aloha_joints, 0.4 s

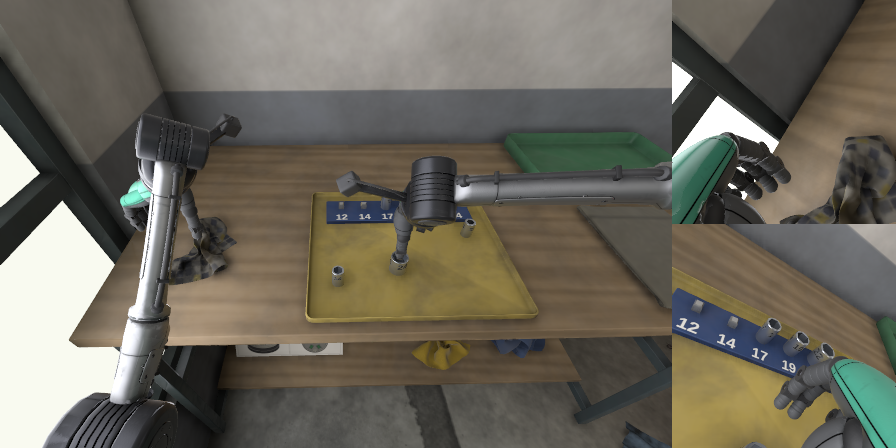R joints 101 44 -109 116 48 -77 99, 502 -127 81, 2 1 -100, 96 -29 2, 53, tips 15 13 124, 24 81 125, 6 81 125, -10 40 66, -21 39 60. L joints 31 2 -8 109 -32 -115 48, 507 265 114, 0 1 -100, -50 -87 -1, 60, tips 15 -9 124, 21 -84 126, 4 -85 125, -12 -85 122, -28 -87 109. Torso joints 270. Base. Head -1 39. Camera 128 -1 487, 71 -1 -70, -1 -100 0
[0.549, 0.036, -0.140, 1.905, -0.559, -2.007, 0.837, 0.63, 0.015, -0.009, 0.124, 0.021, -0.084, 0.126, 0.004, -0.085, 0.125, -0.012, -0.085, 0.122, -0.028, -0.087, 0.109, 1.768, 0.766, -1.906, 2.027, 0.835, -1.336, 1.733, 0.55, 0.015, 0.013, 0.124, 0.024, 0.081, 0.125, 0.006, 0.081, 0.125, -0.010, 0.040, 0.066, -0.021, 0.039, 0.060, 0.270, 0.000, 0.000, 0.000, -0.011, 0.681]

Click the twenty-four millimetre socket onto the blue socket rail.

[0.549, 0.036, -0.140, 1.905, -0.558, -2.006, 0.837, 0.63, 0.015, -0.009, 0.124, 0.021, -0.085, 0.125, 0.004, -0.084, 0.126, -0.012, -0.085, 0.121, -0.028, -0.087, 0.109, 1.752, 0.769, -1.908, 2.059, 0.823, -1.370, 1.779, 0.55, 0.015, 0.013, 0.124, 0.024, 0.081, 0.125, 0.006, 0.080, 0.125, -0.010, 0.040, 0.066, -0.021, 0.039, 0.059, 0.270, 0.000, 0.000, 0.000, -0.012, 0.678]
